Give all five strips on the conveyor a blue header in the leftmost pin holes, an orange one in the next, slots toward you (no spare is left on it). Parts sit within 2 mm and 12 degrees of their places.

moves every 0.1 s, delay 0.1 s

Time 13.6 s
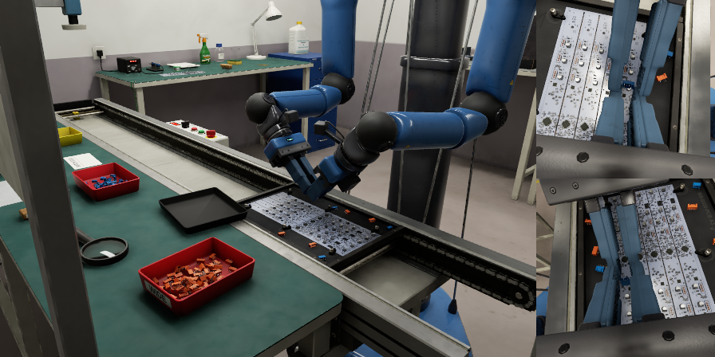C521 R526595477550564442424500435016e551555569 L527599475458576549576501564011e620555488

R498498504497494507500 L503500491486522510500
R499498506495489512500 L502500489481531513500
R499499507494484518484 L500500489478538516500
R500502507493478522500 L499501489477542517500
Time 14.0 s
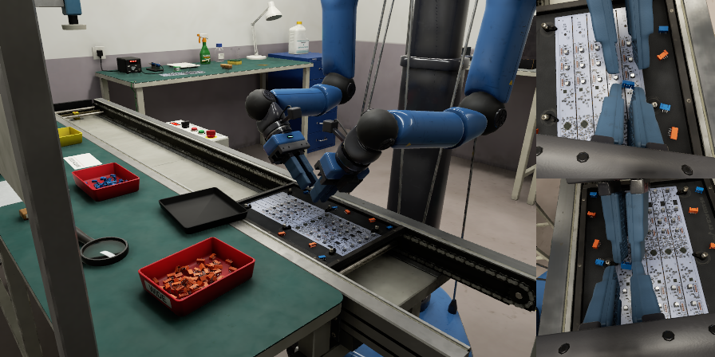C521 R525594478548567444431489428016e552555569 L529599471462580546590522536011e618555487

R501503507493474525500 L500501489478544516500
R500503508493473525500 L500501489479544515500
R500502508493472524500 L500501489480545515500
R501502507494470523500 L500500489481546514500
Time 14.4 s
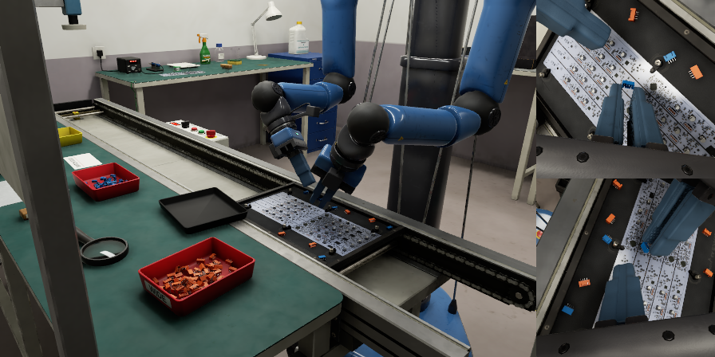C521 R525596482540579453477460412000e552555571 L528600466471587540578546457011e613554484

R501503507495469522500 L500500489481546513500
R500503507495469521500 L500501489483547513500
R500503508496469521500 L499501489484548512500
R501503508497468520500 L500500489485548510500
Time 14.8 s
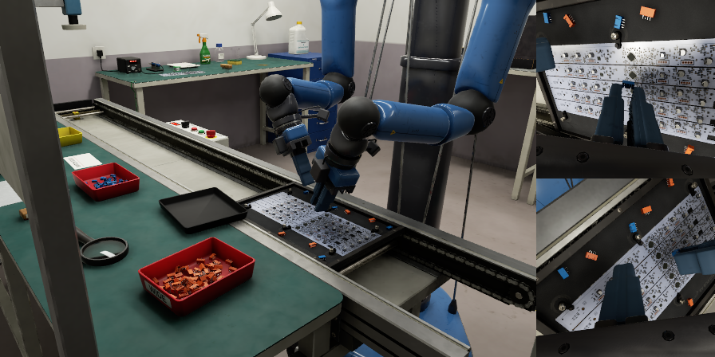C521 R525597485533587462526454415000e552555572 L528600461478591534527539412011e610553482

R501503508499467518500 L500500489486548510500
R501503508500466517500 L500501489487549509500
R501502507500465516500 L499501489488550508500
R500503507501465515500 L500501489490550507500
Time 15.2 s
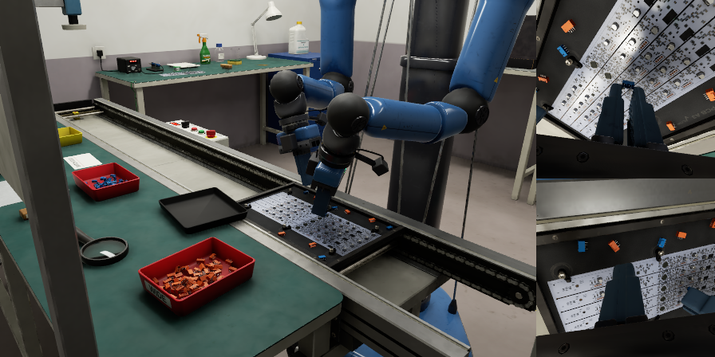C521 R526598488523594474575466443000e551555573 L528600456487595527455518413011e605552480

R500503508502465514500 L500500489491550506500
R501503508502464513500 L500500489491550505500
R501503508503464512500 L499500489493551505500
R500503507505465511500 L500501489494551504500
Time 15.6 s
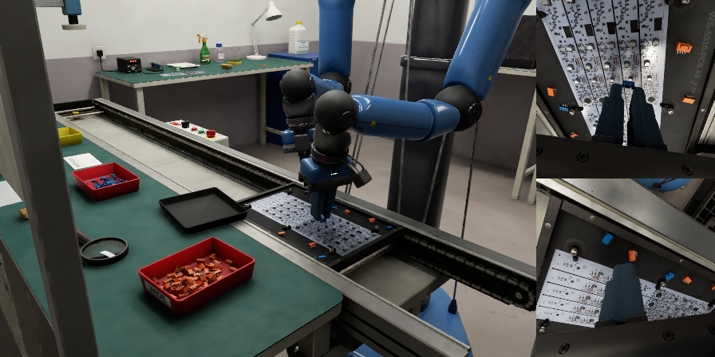C521 R526600492511599487599489497000e549555573 L528601451497598519403501476011e599550478

R500503507506466509500 L500501489495551503500
R501505506505471507500 L500501489496550501500
R501507505504478505500 L500502490498547500500
R500508503503486503500 L499504492499538500500
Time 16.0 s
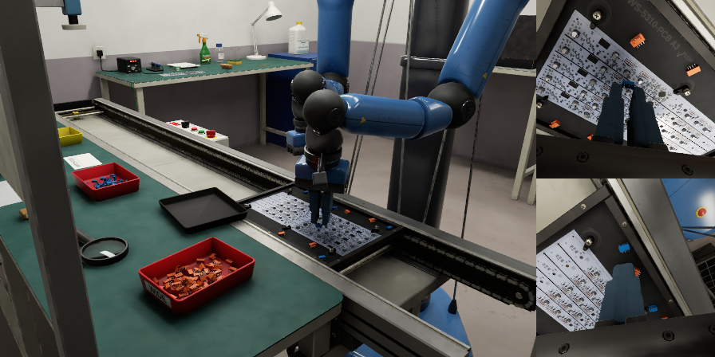C521 R526601495503600497592499539000e548555572 L528601446504599512409499542011e596548477

R500508502502493501500 L500507495499526500500
R500506501 L500508498499514500500
R500504500500499500500 L500507499
R500502500
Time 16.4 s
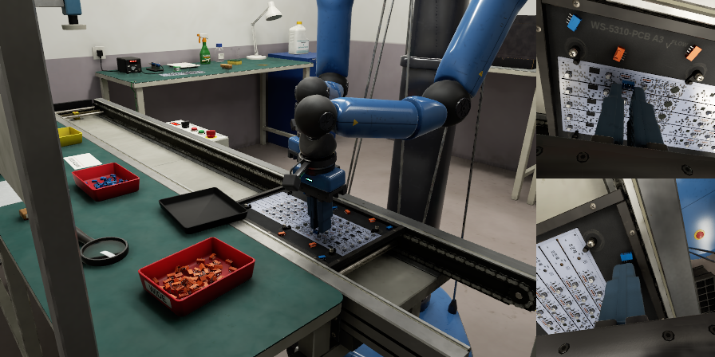C521 R526605496500600500586500551000e547555572 L528604444509599508435500576011e594547476

hold
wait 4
R501500500 L501500500
hold
hold
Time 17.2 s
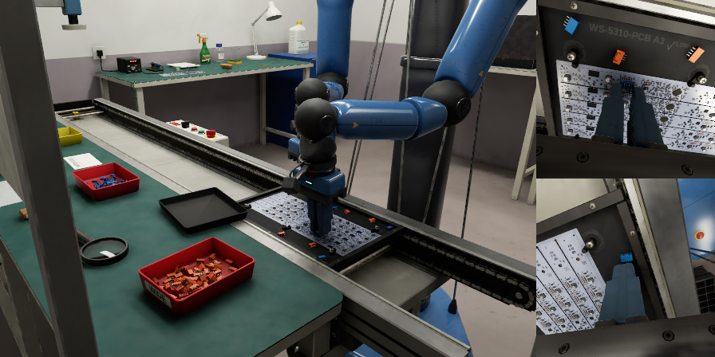C521 R526605495500600500586500552000e547555572 L528605444509599508435500576011e594547476

hold
R499501501 L500501499
R499502502 L501502499
R498503503500501500500 L501502499
R498503503
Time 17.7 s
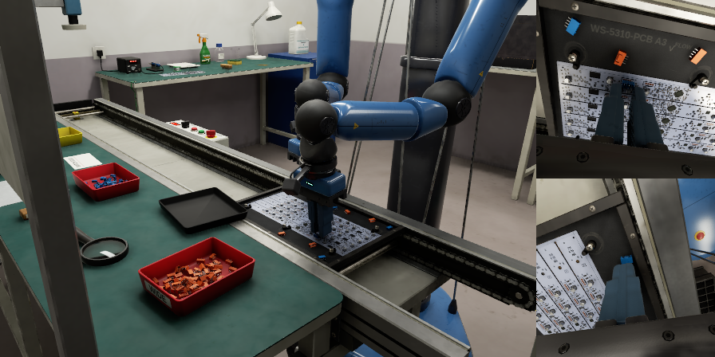C521 R526606496500600500586500552000e548555572 L528606443509599508435500576011e594547476

R499503502 L501501500
R500504500 L501501500
R499503498 L500502500
R497501497 L500502500
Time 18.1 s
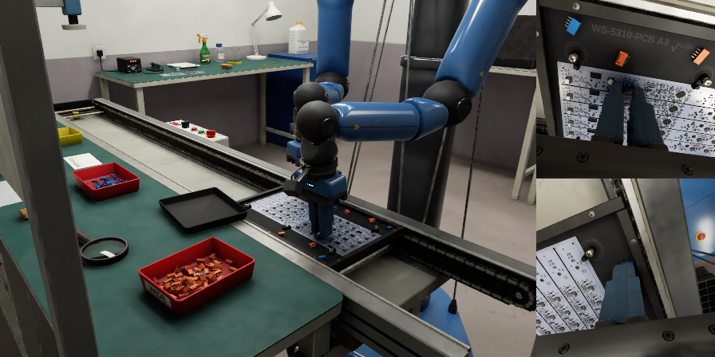C521 R525607497500600500586500551000e548555573 L529606443509599508435500576011e594547476

R495501496
R493501494
R494501495
R496501496
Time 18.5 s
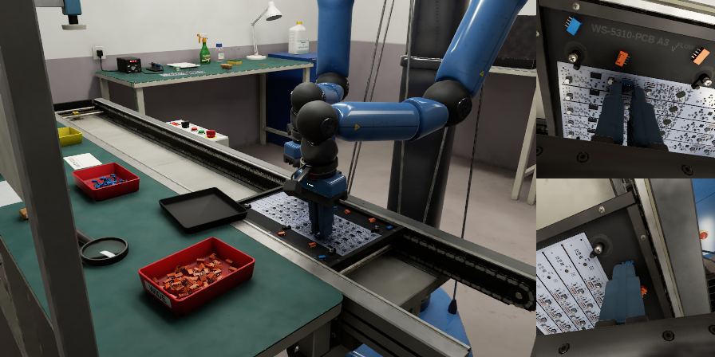C521 R523607495500600500586500551000e547555571 L529606443509599508435500576011e594547476

R498499498
R499497499500500501518
R500495500
R501496501
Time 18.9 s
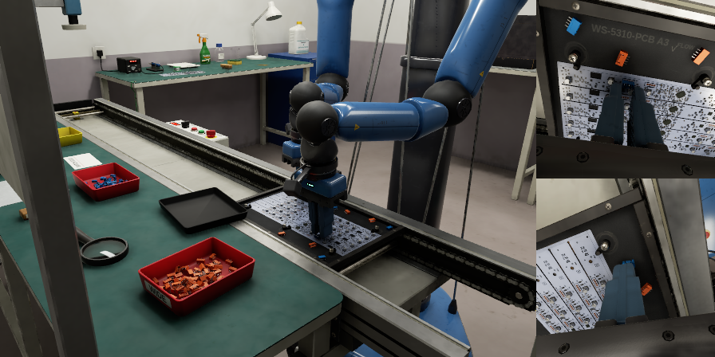C521 R523607494499600500586501551000e547555570 L529606443509599508435500576011e594547476

R501497502
R502498503
hold
hold
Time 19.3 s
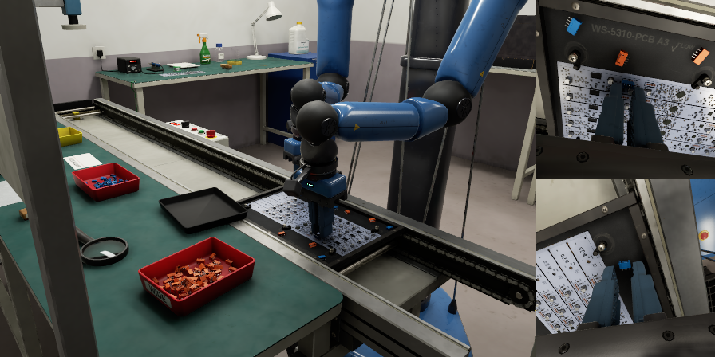C521 R523605495499600500586501551018e547555571 L529606443509599508435500576011e594547476

hold
hold
hold
R499500499
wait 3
